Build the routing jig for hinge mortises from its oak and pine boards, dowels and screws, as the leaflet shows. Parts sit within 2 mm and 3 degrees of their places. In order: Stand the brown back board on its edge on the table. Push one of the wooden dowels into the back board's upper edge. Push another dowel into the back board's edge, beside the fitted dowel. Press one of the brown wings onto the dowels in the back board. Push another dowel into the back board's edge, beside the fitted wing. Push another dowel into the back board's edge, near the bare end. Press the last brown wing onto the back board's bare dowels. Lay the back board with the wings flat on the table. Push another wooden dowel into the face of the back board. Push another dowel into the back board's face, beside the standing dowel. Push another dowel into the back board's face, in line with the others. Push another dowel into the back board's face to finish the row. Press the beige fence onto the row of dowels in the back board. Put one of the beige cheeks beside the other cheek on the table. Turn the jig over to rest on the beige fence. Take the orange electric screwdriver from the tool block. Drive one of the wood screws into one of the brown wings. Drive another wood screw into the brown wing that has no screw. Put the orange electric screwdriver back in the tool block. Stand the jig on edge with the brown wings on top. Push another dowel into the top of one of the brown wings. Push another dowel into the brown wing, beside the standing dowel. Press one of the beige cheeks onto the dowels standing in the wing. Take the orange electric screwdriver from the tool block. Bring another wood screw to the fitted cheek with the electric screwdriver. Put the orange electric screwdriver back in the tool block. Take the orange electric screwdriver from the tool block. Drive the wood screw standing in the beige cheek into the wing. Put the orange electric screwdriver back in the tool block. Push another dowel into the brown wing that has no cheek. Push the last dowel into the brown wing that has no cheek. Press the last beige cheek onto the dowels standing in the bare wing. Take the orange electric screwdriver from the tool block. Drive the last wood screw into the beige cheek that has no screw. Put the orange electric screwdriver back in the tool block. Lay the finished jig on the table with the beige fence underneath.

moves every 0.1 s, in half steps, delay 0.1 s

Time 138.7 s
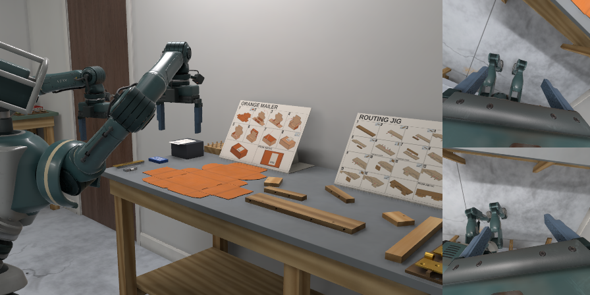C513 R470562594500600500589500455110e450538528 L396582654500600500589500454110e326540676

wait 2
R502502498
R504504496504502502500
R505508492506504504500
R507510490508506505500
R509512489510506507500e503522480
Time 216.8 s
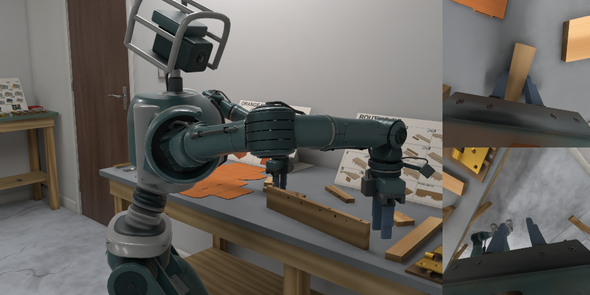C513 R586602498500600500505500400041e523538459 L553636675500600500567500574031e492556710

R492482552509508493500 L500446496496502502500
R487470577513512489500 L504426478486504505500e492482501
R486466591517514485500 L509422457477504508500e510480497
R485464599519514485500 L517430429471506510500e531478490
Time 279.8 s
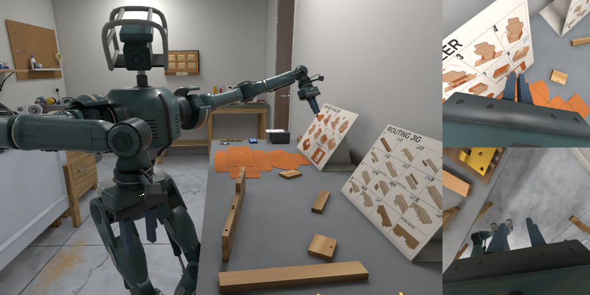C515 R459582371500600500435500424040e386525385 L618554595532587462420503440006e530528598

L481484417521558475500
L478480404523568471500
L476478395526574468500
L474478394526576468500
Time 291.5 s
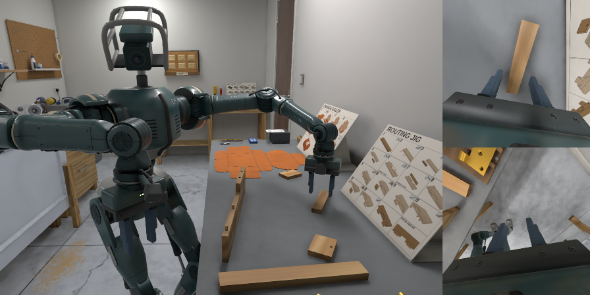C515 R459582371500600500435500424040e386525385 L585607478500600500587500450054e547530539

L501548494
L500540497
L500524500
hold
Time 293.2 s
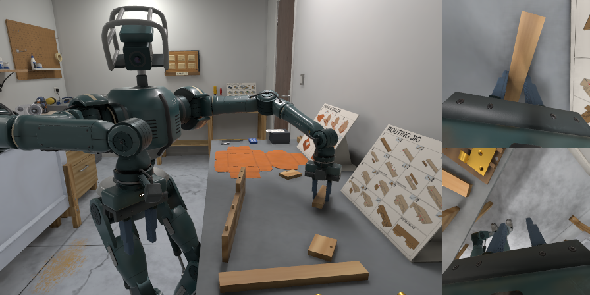C515 R459582371500600500435500424040e386525385 L586611476501600501586499449031e547533537

L500470500
hold
hold
hold
B500500501
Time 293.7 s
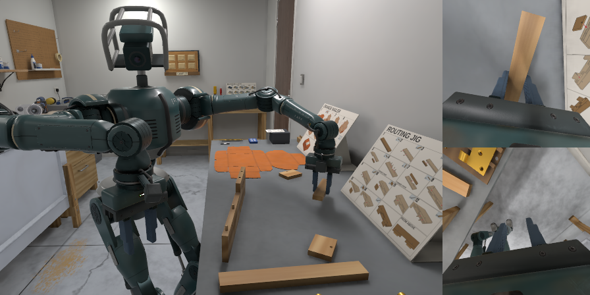C515 R459582371500600500435500424040e386525385 L585604476501600501586500449031e547529538

B501500509
B501501525
B501502543
B501502557
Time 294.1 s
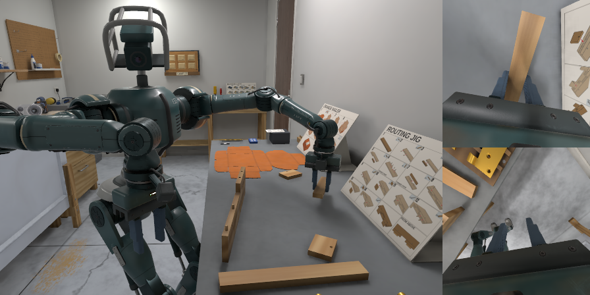C515 R466582373500600500438500421040e390525384 L587604484501600501588500453031e546529541

B501502564
B501502567
B501503565
B501503557
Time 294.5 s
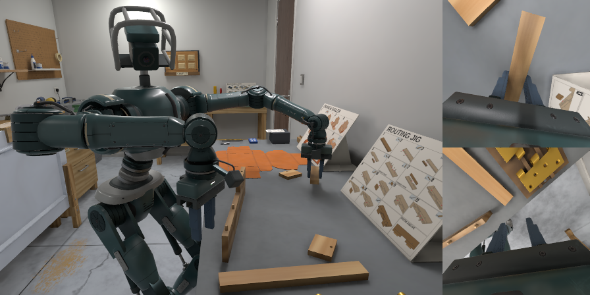C515 R493582384500600500454500411040e414525380 L591604515501600501596500471031e540529563

B500502544
B500501527
hold
hold
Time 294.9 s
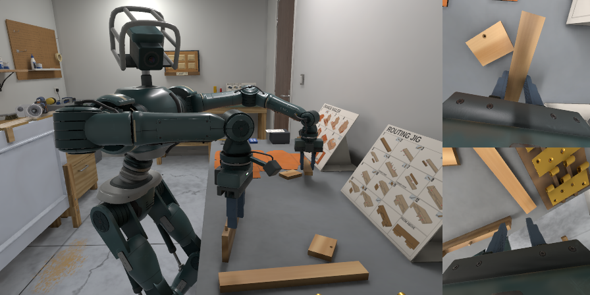C515 R507582393500600500465500406040e433525381 L590604535500600501598500482031e533529579

hold
hold
hold
R505490522503506497500 L482490478495494509500
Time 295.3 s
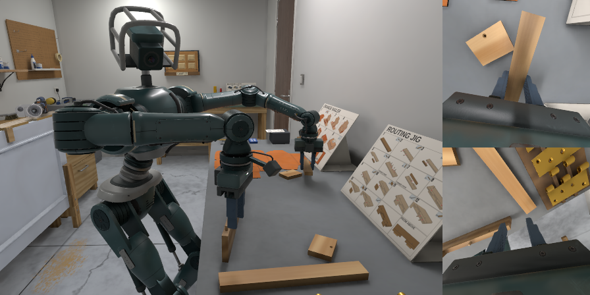C515 R507582393500600500464500407040e433525381 L590604534500600501598500481031e533529579

R510478546505512493500 L463480453488486517500
R515464571505516491500 L445470431485480526500
R518460584507518489500 L435464419483476532500
R518456591510520490500 L429460411484476537500
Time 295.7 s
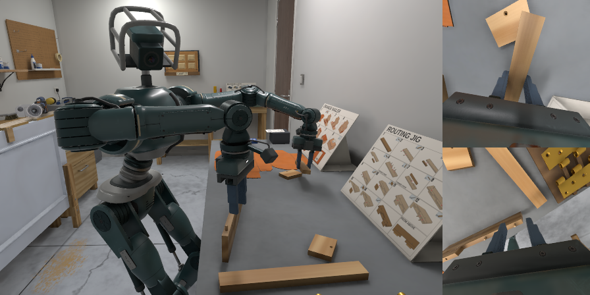C515 R509577404505600503456505410040e434524381 L582600524487599492599512492031e533529577

R518454594510522490500e522474511 L428458409483474540500
R519454596511522491500e527470514 L428456409483476540500
R521454594512522490500e528470515 L429456411486476540500
R520454593512522490500 L430456410489476543500
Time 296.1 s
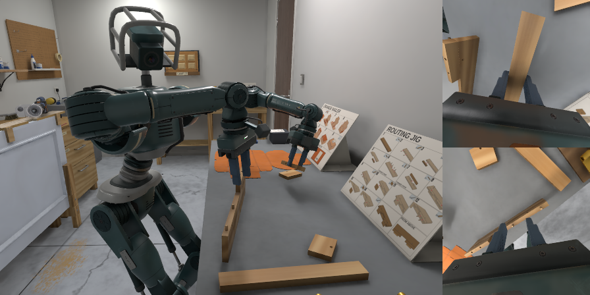C515 R512568421512599508445513418040e439519384 L569592507466591478593536505031e534530571

R518454594512522490500 L429454408489478543500
R519454596512520490500 L429454411490480545500
R521454594514520491500 L430454412492480543500e499510467
R521454594514520491500e537462532 L432454411493480545500e499512462
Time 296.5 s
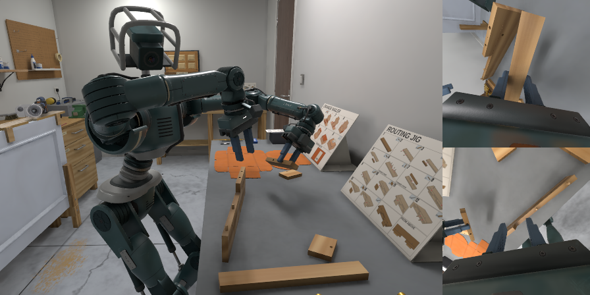C515 R517557443521597514433525430040e446513388 L552581485442572462573567517031e535533563

R521462591514520491500e535464533 L433452413493482545500e498516460
R524488582514520491500e535476530 L437456417494486544500
R526516566512518493500 L443460425496488539500
R523536541509510495500 L456468440498490533500
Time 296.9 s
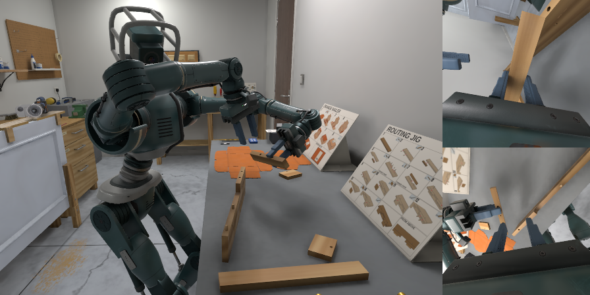C515 R521552462529594519425535444040e454506395 L538572467428550452546586521031e534536555

R517538520506504498500 L467476457499494524500
R509526505 L482486476499496514500
R503510500 L494494492
hold
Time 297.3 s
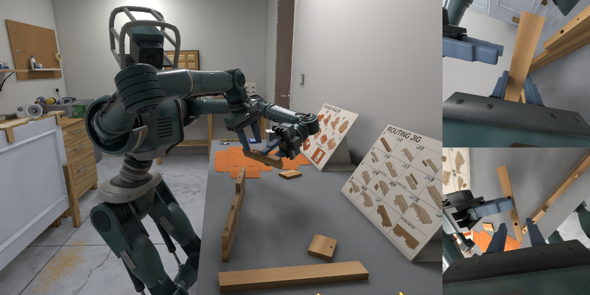C515 R524558466531593522424538448040e459508397 L532567459423538448532592522031e534538550

hold
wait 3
R500500497
hold
hold
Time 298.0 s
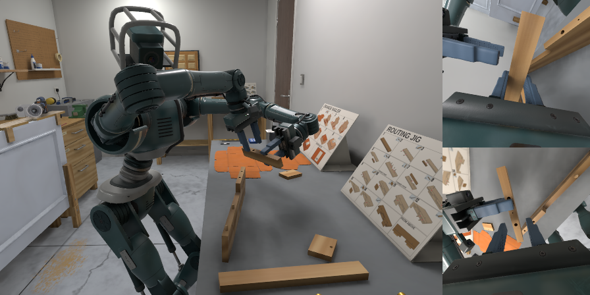C515 R524558466531592522424538448040e459508397 L532567459424538448532592522031e534539550

hold
R509522508
R518544516499502498500
R522554518
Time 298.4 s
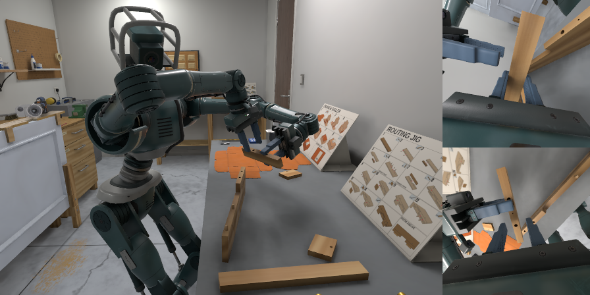C515 R525560466531592522424538448040e459509397 L532567459424538448532592522031e534538550

R519546513
R509526505
hold
R500500500
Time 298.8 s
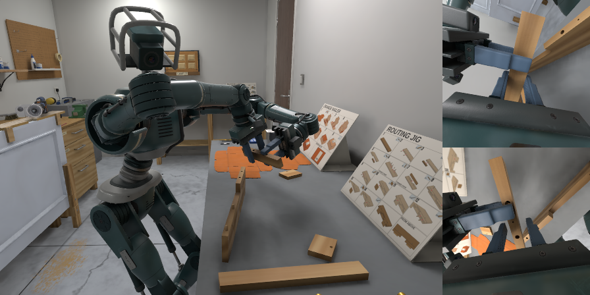C515 R529569469532593521423538448040e464512399 L532567459424538448532592522031e534538550

R500500500502498499460
hold
R500500500500500500500
hold
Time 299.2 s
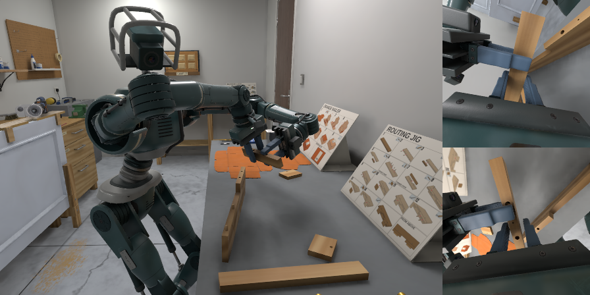C515 R529569469532592522424539448025e464512398 L532567459424538448532592522031e534539550

L500500500
hold
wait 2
L500500500500500500523
hold
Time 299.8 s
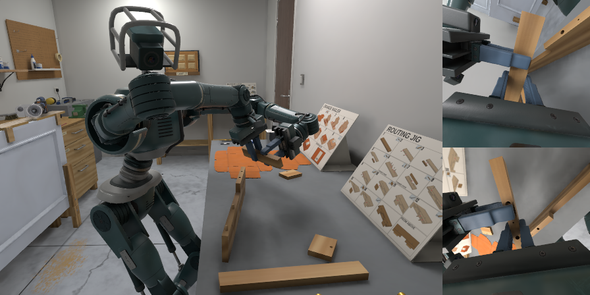C515 R529569469532592521424538448015e464512399 L532567459423538448532592522031e534539550

hold
hold
hold
hold
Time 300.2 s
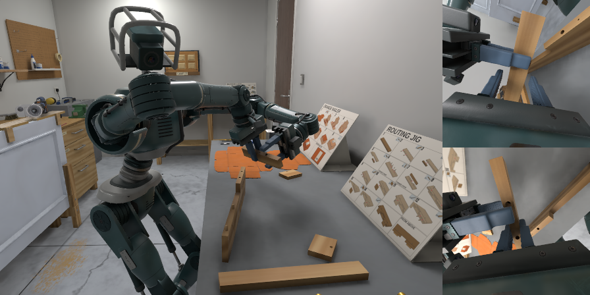C515 R529569469532592521424538448015e464512399 L532567459423538448532592522054e534539550

L511496507
L532484520
L548476533502500499500
L553474536506498498500
R491504489501506504500 L550482542516496494486
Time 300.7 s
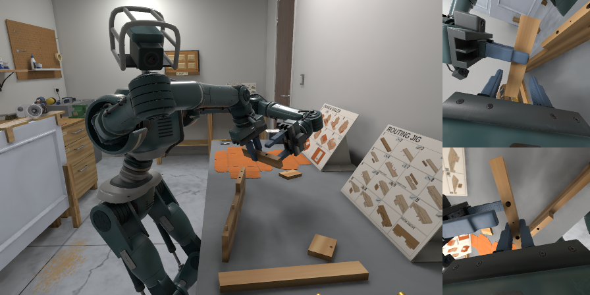C515 R529569469532592521424539448015e464512399 L537565462424539448532592522054e534537550

R474508469500516510500 L548488551529490491500
R453514446500526516500e460496473 L541502565539486488500
R436520426499536521500e444494466 L532516585546482483500
R428522417498540525500e438502463 L524528597549478480500
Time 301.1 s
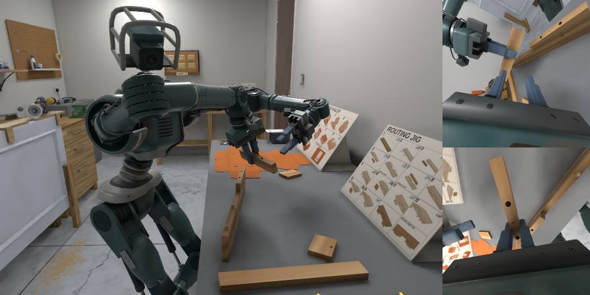C515 R524571462528594518416533457015e460512395 L548562474429552452535584541040e534531553

R423524413496544527500 L521532604550474479500
R422524412495546525500 L520534606547472479500e485444582
R423524410492546525500 L519532604543470477500
R430532418491544523500 L520530606542468476500
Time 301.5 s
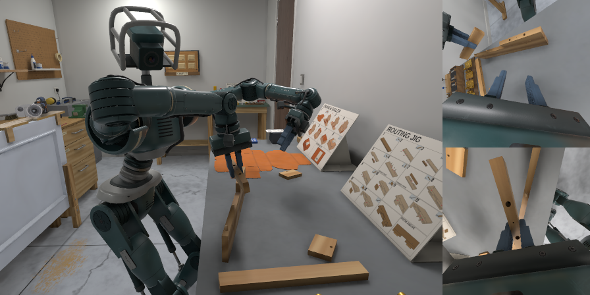C515 R508576445515598510403517485015e446514387 L553569495447576464534559573040e532520571

R441546432491542520500 L520530606541466474500
R460556455492534515500 L521530604540464472500
R481554477493522511500e504510499 L520530603537464472500e470480567
R494538492495512507500 L519528601533464470500e472498567
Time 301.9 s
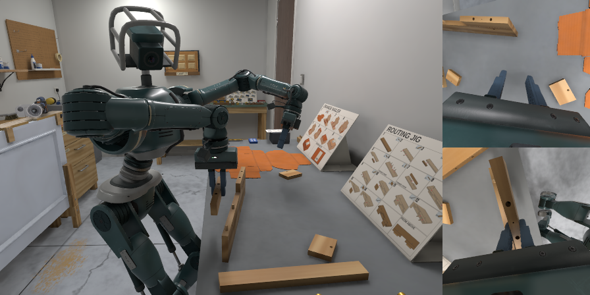C515 R496585430503600501401503513015e437519383 L556575517470593479521528594040e526512587

R499516498497506503500 L519526596530466470500e474510566
L518522584524470472500e479518556
R500500500 L512516565518476478500e482516544
L509512545511484485500
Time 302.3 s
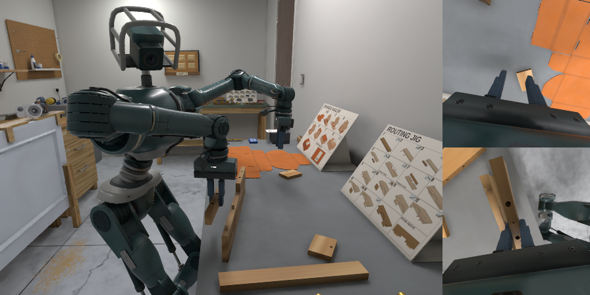C515 R495590429500600499402500519015e439519383 L560581537494600495500505600040e521513601

hold
hold
hold
L500500500
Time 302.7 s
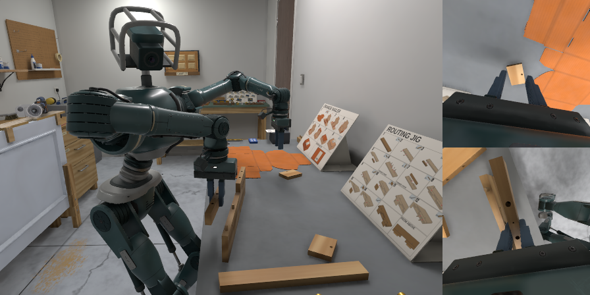C515 R495590429500600499402500519015e439519383 L561582543500600500493500600040e519514604

R504498499
R527496495
R549498493500498500500
R549508493
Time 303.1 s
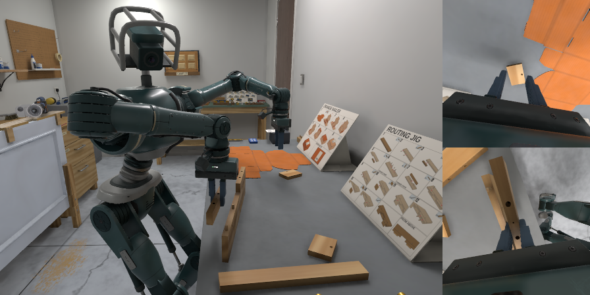C515 R497589429500600499402500519015e440519384 L561582543500600500494500600040e519514604

R535520495
R517520496
R506512498
R500508500
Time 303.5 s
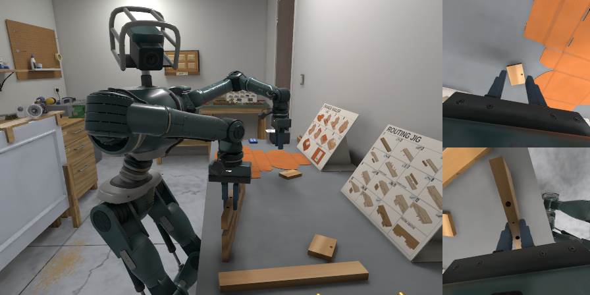C515 R505592428500600499402500518015e446520386 L561582543500600500494500600040e519514604

R498508501
R500508500
R500510500
R500510500
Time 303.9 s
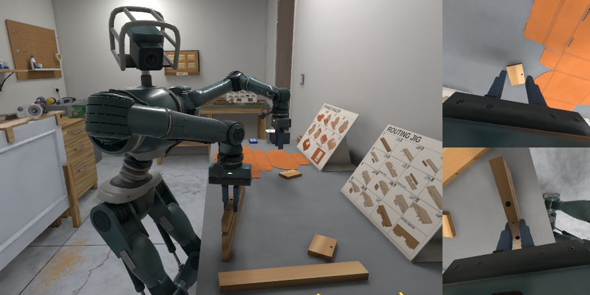C515 R505594428500600499402500519015e446520386 L561582543500600500494500600040e519514604

hold
hold
R500508500500500500522
hold
hold
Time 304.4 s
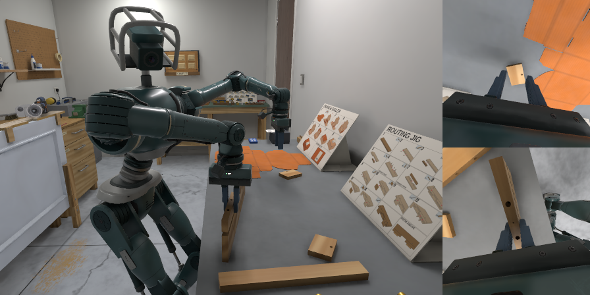C515 R505594428500600499402500519021e447520386 L561582543500600500494500600040e519514604

L500498500500498500500
hold
R500500500
R500490500
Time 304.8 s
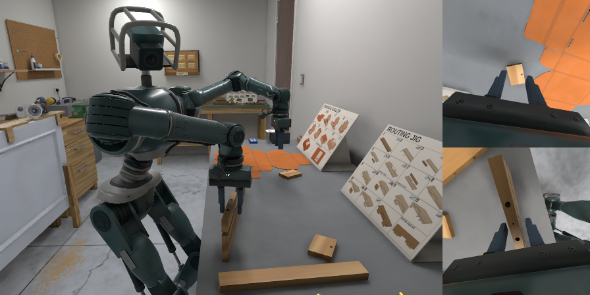C515 R505595428500600499402500519037e447521386 L561582543500600500493500600040e519514604

R500472500
R499454498
R499448496502500499500e486476501
R497458487503500500463
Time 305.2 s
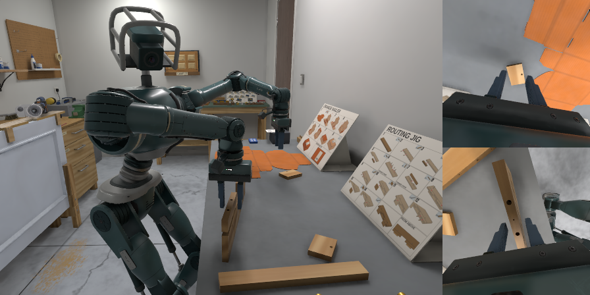C515 R505590428500600499402500519037e445519386 L561582543500600500493500600040e519514604

R495480473
R495496473
hold
R499504498
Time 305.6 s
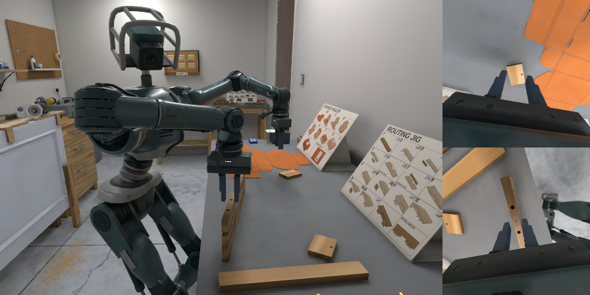C515 R504584423500600500402500519019e441517385 L561582543500600500493500600040e519514604

R500510500
R500516500
R500518500
R500518500
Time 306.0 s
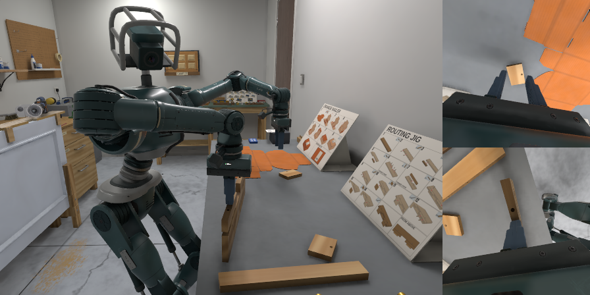C515 R504586423500600500402500519000e441518384 L561582543500600500493500600040e519514604

R500520500
R499526498
R497532500
R497536500
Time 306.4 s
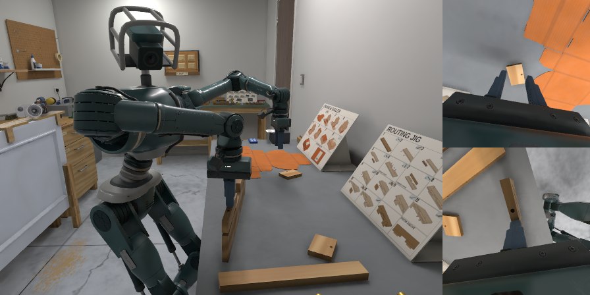C515 R505587423501600500402501519000e442519384 L561582543500600500493500600040e519514604

R497542500
R500546500
R499552498
R503502497500500500510
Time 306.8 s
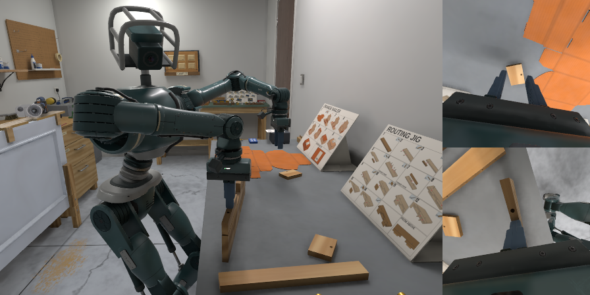C515 R504588423501600500402501519000e442519384 L561582543500600500493500600040e519514604

R502500499501500502505
hold
hold
hold
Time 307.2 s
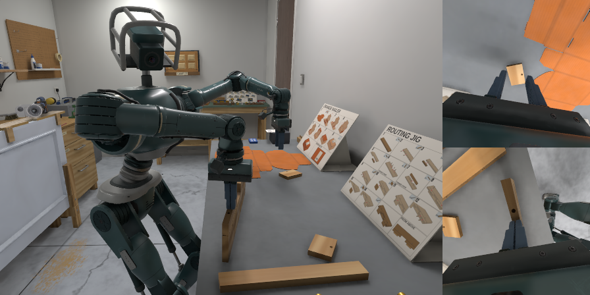C515 R505589423500600500402500519000e442520384 L561582543500600500493500600040e519514604

R502500499
R500496500 L500502500
R497490500
R501490517
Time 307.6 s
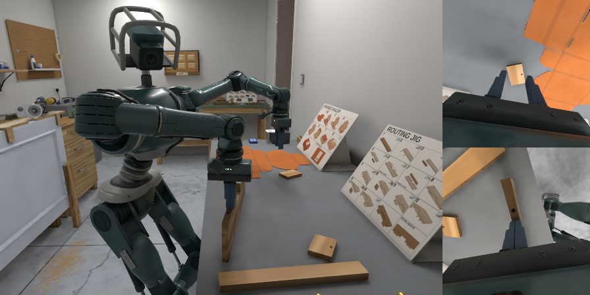C515 R505589423501600500402501518000e442520384 L561582543500600500493500600040e519514604

R508494548
R513500572
R515502578e560480531
R513506562
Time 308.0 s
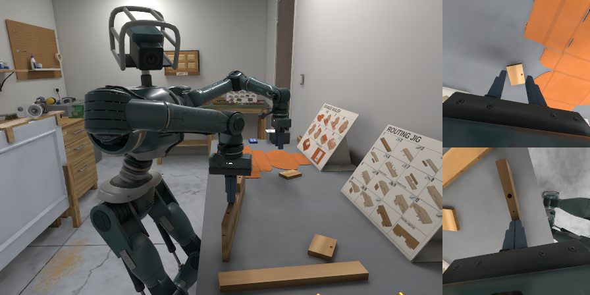C515 R506587431501600500402501518000e447518387 L561582543500600500493500600040e519514604

R507514530
R501522507500500500500
R500524497
R499532498
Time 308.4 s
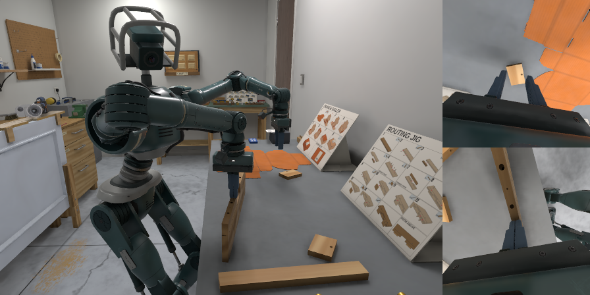C515 R508589440501600500402501519000e454516390 L561582543500600500493500600040e519514604

R499542498
R499546498
hold
hold
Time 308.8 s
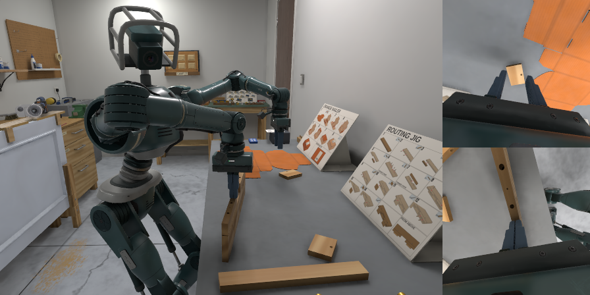C515 R508589440502600500402502519000e454517390 L561582543500600500493500600040e519514604

hold
R497530497
R499502498
R494488474
R488486432
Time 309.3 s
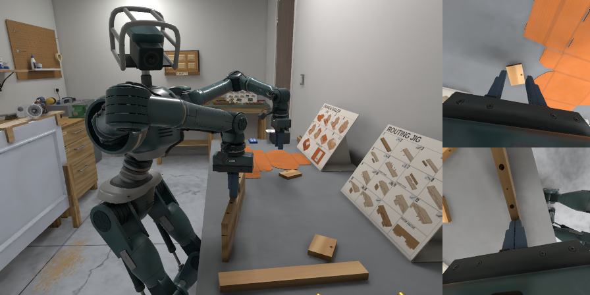C515 R508589440500600500402500519000e454517390 L561582543500600500493500600040e519514604

R479492403e428510466
R477498394e425514469
R480500394e430516475
R479500396
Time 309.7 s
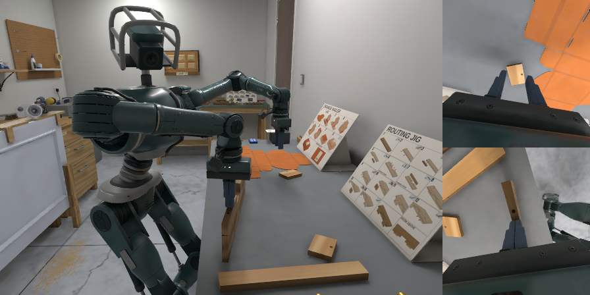C515 R504587420501600500402501519000e441519384 L561582543500600500493500600040e519514604

R482506419
R491514458
R500522490
R501524502
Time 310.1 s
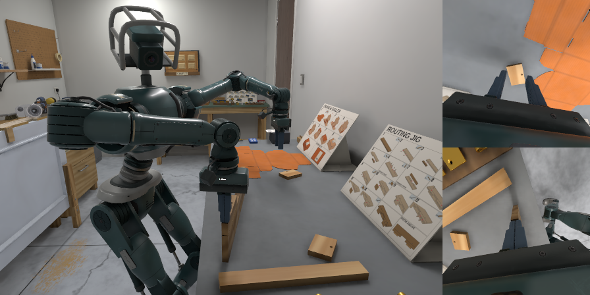C515 R501589406501600500402501519000e431523381 L561582543500600500493500600040e519514604

R500530503
R500540503
R500544503
hold
